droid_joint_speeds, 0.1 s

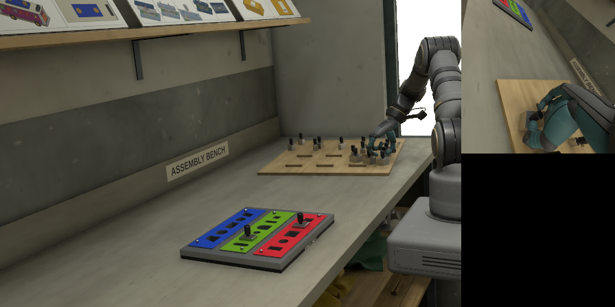R joints 69 41 4 77 35 76 -118, 336 -363 37, 2 2 -100, 77 64 3, 13, tips 14 22 90, 15 57 92, 5 37 62. Torso joints 443. Base. Camera -129 1218 433, 52 -83 -21, -85 -51 -10

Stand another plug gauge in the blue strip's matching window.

[0.00, 0.00, 0.00, 0.00, 0.00, 0.00, 0.00, 0.90, 0.000, 0.049, 0.000, -0.001, -0.045, 0.001, 0.000, 0.000, 0.000, 0.000, 0.000, 0.000, 0.00]
